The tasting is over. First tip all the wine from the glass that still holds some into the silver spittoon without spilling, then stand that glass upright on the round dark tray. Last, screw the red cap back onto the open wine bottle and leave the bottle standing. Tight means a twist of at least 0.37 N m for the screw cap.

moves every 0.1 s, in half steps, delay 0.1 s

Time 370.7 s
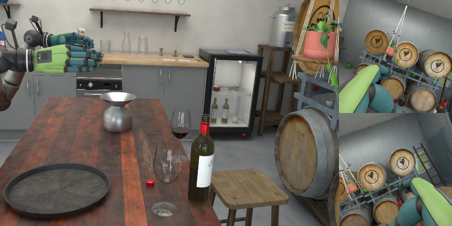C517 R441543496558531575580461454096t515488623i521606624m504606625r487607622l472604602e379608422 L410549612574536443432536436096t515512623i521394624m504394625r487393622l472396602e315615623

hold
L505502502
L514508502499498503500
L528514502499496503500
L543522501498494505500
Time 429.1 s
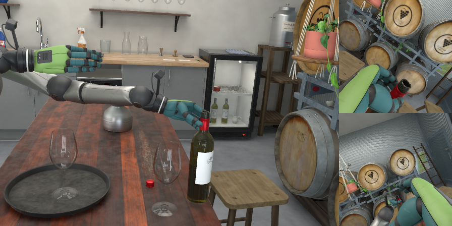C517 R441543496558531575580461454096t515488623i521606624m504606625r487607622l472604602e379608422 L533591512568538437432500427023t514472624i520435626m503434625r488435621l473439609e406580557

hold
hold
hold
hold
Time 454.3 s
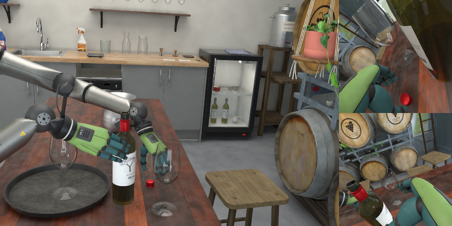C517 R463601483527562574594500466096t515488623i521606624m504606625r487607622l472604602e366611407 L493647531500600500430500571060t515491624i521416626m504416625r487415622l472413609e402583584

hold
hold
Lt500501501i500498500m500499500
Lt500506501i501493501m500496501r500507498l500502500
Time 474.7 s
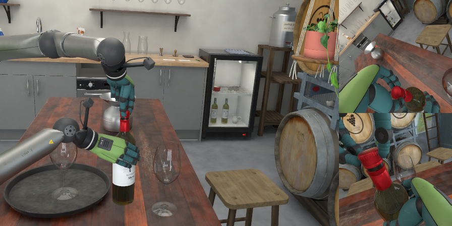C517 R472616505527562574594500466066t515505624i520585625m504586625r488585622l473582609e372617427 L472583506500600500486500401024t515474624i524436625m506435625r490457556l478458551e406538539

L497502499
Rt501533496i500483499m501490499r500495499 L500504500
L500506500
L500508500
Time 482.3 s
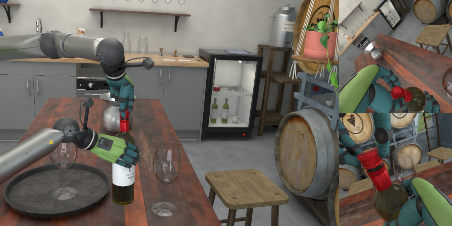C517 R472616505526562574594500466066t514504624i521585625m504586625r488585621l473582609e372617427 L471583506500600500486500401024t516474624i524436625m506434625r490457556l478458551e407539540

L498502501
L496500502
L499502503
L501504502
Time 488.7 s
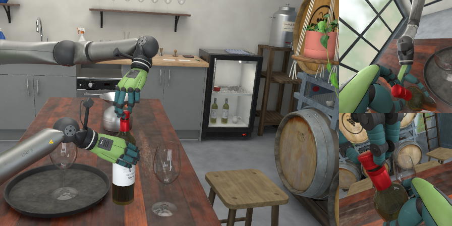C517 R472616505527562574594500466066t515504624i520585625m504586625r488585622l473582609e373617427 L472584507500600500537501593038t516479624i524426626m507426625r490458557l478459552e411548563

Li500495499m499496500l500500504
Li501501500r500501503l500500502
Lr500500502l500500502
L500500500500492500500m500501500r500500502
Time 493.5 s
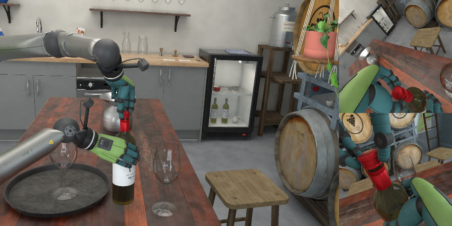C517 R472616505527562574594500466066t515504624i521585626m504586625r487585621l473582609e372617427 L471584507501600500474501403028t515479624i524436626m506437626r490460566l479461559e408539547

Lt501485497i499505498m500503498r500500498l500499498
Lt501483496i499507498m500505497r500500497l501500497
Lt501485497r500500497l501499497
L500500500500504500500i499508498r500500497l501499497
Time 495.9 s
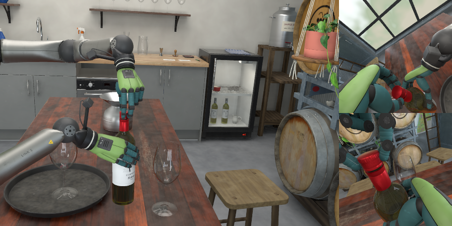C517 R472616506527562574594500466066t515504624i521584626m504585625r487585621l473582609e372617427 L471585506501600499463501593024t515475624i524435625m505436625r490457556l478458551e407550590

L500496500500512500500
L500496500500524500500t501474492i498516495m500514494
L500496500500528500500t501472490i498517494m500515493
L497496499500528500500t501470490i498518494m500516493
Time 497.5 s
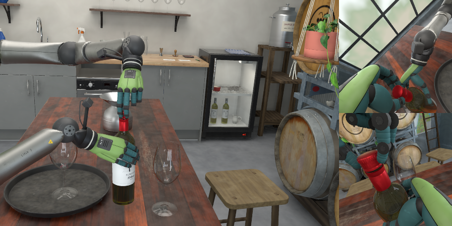C517 R472616506528562574594499465066t515503624i521584626m504585625r488584621l473582609e372617428 L471585506501600499497501600023t518475624i524436626m506438625r490457556l478458551e409551582

L496498500501510502500
L496498500500516500500
L496498500500512500500
Rt502534496i498485498m500492499
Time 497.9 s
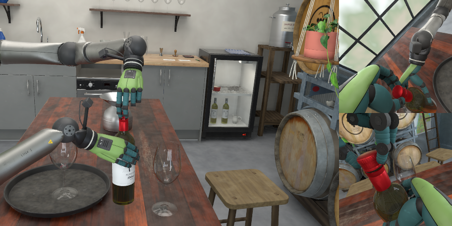C517 R472616506528562574594499465066t515503624i521584626m504585625r488584621l473582609e372617428 L471585506501600499504501600023t518475624i524436626m506438625r490457556l478458551e409551580

Lt494470489m500514494
hold
L496498502501504502500
L496498500501510502500t493470489
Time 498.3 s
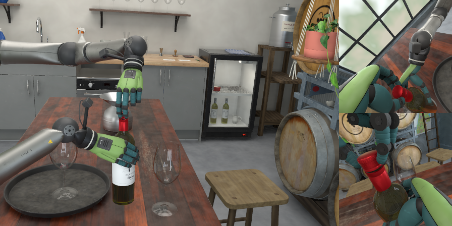C517 R472616506528562574594499465066t515503624i520583625m503585625r487584621l473582609e372617428 L471585506501600498505502600023t518475624i524436626m506438625r490457556l478458551e409551580

L494498501501516502500
Lt492470489
hold
L496498500502504499500
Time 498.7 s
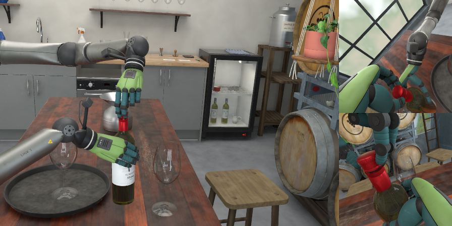C517 R472616506528562573594499465066t515503624i520583625m503584625r487584621l473582609e372617428 L471585506500600498511502599023t518475624i524436626m506438626r490457556l478458551e409551578

hold
hold
L496498502501508502500
L494498501501514502500
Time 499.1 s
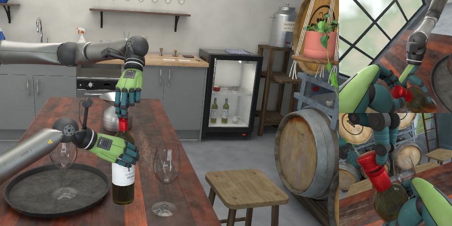C517 R472616506528562573594499465066t515503624i520583625m503584625r487584621l473582609e372617428 L471585506501600499512501599023t518475624i524436626m506438626r490457556l478458551e409551578

L494498501501512502500t491470488
hold
Rt500535496i500486499m501493500r501496501
L496498500
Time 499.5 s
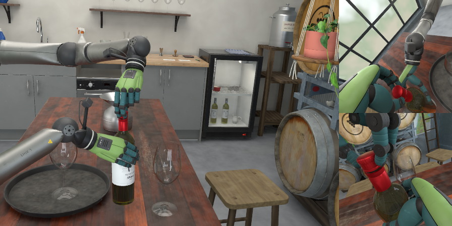C517 R472616506528562573594499465066t516503624i520583625m503584625r487583621l473582609e372617428 L470585506500600498517501598023t517475624i524436626m506438626r490457556l478458551e410551576

L500500500500500500500t490470488i497517494m500514493
hold
hold
hold
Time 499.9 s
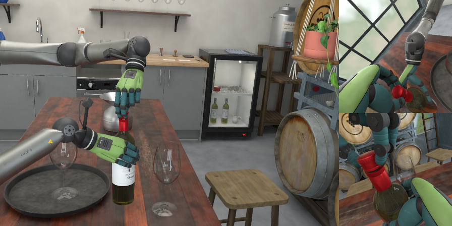C517 R472616506528562573594499465066t516503624i520583625m504585625r488584622l473582609e372617428 L471585506501600498516502599023t517475624i524435626m506438626r490457556l478458551e410551576

L500500500500500500500
hold
Lt490471489
hold
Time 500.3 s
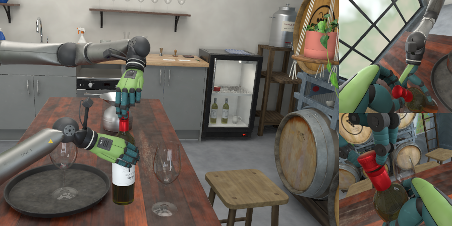C517 R472616505528562573594499465066t516503624i520583625m504585625r488584622l473582609e372617428 L471585506501600498515502599023t516475624i524436626m506438626r490457556l478458551e410552576

L500500500500500500500
hold
hold
Lt489471488
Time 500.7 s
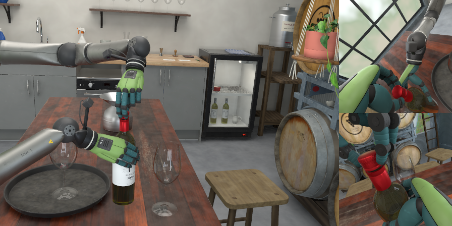C517 R472616505528562573594499465066t516503624i520584625m504585625r488584622l473582609e372617428 L472585506501600497514502599023t516475624i524436626m506438626r490457556l478458551e410552576

hold
Lt495484495i499510497m500508496
Lt500498500i500501500m500501500
Rt499534496 Lt500501500i500499500m500499500
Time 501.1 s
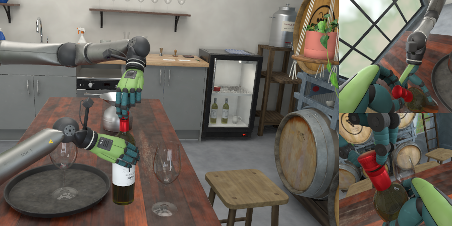C517 R472616505528562573594500465066t516503624i520584625m504585625r488584622l473582609e372617428 L471585506501600497514502599024t517475624i524435626m506438625r490457556l478458551e410552576

Lt499501500i500498500m500498500
Lt499501500i500498500m500498500
Lt499502500i500498500m500498500
Lt499506499i500493499m500490499r500502502l500501501
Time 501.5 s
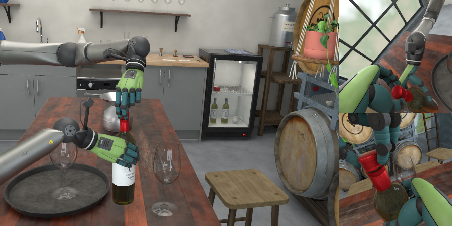C517 R472616505527562574594500466066t515504624i521584625m504585625r488584622l473582609e372617428 L471585506501600497515502599029t517477625i524433626m506434626r490457556l478458551e410552576

Lt499510500i499488500m500484499r500502506l500501503
Lt499508500i499489500m500484499r500501505l500501504
Lm500493500r500501503l501502504
Lm501500500r500500502l501501505
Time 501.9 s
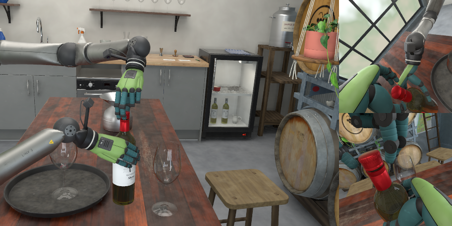C517 R472616505527562574594500466066t515504624i521584625m504586625r488585622l473582609e373617427 L471585506501600498515502599052t515487624i523421626m506418625r490459561l478459554e410552576

Lm500502500r500500502
L496494502503504501500r500500502l500500502
L490482503504508503500t500499500r500500502l500500501
L486464503r500500502
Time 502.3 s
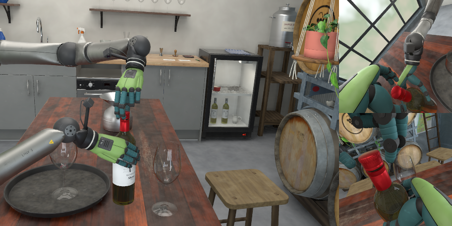C517 R472616505527562574594500466066t515504624i521584625m504586625r488585622l473582609e373617427 L470583507500600499518501598053t515487624i523420626m506419625r490460563l479461559e410550575

L485446505r500500502l500500501
Rt500533496m501491499r500496499 L487444506r500500502
L491454504
L495474503
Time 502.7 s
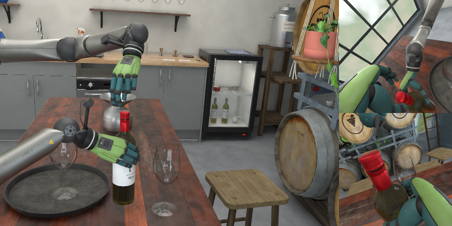C517 R472616505527562574594500466066t515504624i521584625m504586625r488585622l473582609e373617427 L468573507500600499519501598052t515487624i523420626m506419625r490460566l478461559e410547577

L498490501
hold
hold
hold
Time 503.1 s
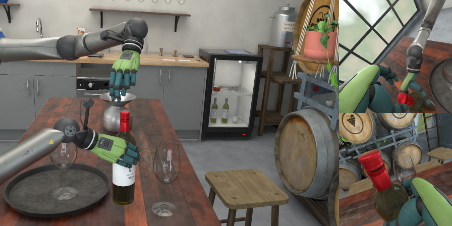C517 R472616505527562574594500466066t515504624i521584625m504586625r488585622l473582609e373617427 L467571508500600499518501598052t515487624i523420626m506419625r490460566l478461560e409545577

Rt500518500i500491500m501495500r500497500 L499500503499498498500t500505500i500495500m500495500
Rt500502500i500499500m500499500r500499500 L496498506498494496500t500511500i500489500m500490500
Rt500499500i500501500m500501500r500501500l500501500 L493496513495490494500t500516500i500485500m500485500
Rt500499500i500501500m500502500r500502500l500502500 L491494518492486493500t500514500i500483499m500483500e488506557
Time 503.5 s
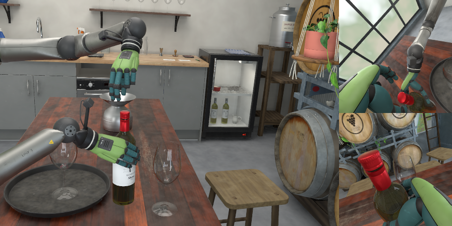C517 R472616505527562574594500466069t515503624i521586626m504587626r488586622l473582609e373617427 L467570508502600498515502599068t515494624i523411626m506412625r490460566l478461560e409545579

Rt500499500i500502500m500502500r500502500l500503500 L492494524491480491500t500515498m500485500
Rt500498500i500502500m500502500r500503500l500503500 L489494528489476487500
R498496496t500494500i499509500m500508500r500509500l500510498 L487492531486474485500t500506499i500496499
R496492491t500490500i499514500m500513500r500514500l500516495 L485490532486472485500
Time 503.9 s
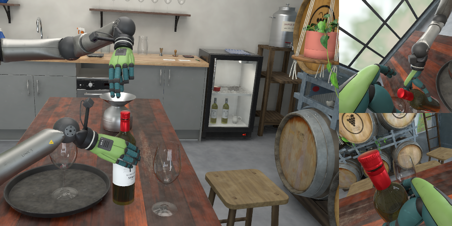C517 R472616505527562574594500466074t515500624i521589626m504589626r488589622l473586609e373617427 L465569514511599492500509600096t515511623i523397625m506395625r490460566l478461560e405548594

R494482479t500488499i500513499m500515500r500516500l500516494 L485492532486472485500m500499500
R489472465i501507499 L487494531486472485500
R484458450t500497499i501503499 L488492533486472485500
R478448437l499501499 L485492532486472485500e455502563
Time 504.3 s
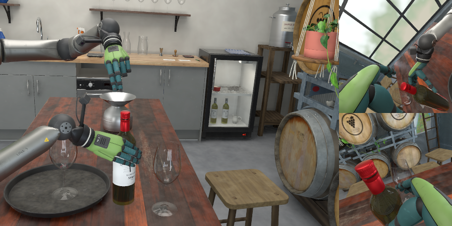C517 R470612500527562574594500466096t515488623i521603625m504605626r488606622l472604603e372616424 L463567520526595485480521596096t515512623i523395624m506394625r490460566l478461560e397551610

R475442432 L484494530486474485500
R477442431i500502499 L487494527488476486500
R479448437 L489494523490478489500
R481458449 L491494518491484491500
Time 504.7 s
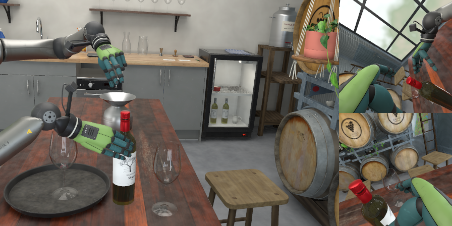C517 R465599485527562574594500466096t515488623i521603625m504606626r488607622l472601604e369612411 L460565527540590482465533588096t515512623i523395624m506394625r490460566l478461560e388552623

R487470466 L496498513495490494500
R494482479 L497500508496492497500
R498492487 L499500503
Re500494491
